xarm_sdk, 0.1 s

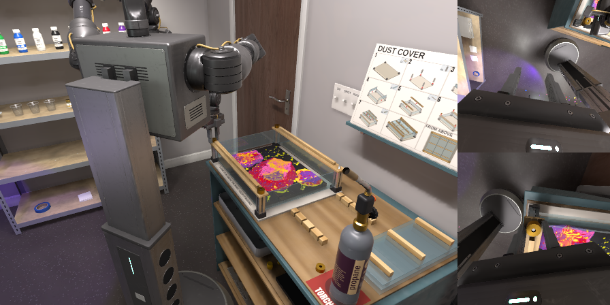R 454 14 970, 0 0 -100, 95 -32 0, 33. L 452 301 1304, 0 0 -100, -60 -80 0, 50. Base. Camera -634 -643 1588, 77 41 -48, 45 -89 -3
right.set_servo_cartesian([454.2, 13.5, 970.3, -179.8, 0.2, 71.3])
right.set_gripper_position(256)
left.set_servo_cartesian([451.5, 301.5, 1303.8, -180.0, 0.0, -36.7])
left.set_gripper_position(386)
base.move(0.0, 0.0, 0.0)

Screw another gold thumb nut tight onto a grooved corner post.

right.set_servo_cartesian([454.3, 13.7, 971.2, -179.8, 0.2, 97.8])
right.set_gripper_position(125)
left.set_servo_cartesian([451.4, 301.4, 1303.7, -180.0, 0.0, -36.7])
base.move(-0.1, 0.0, 0.0)
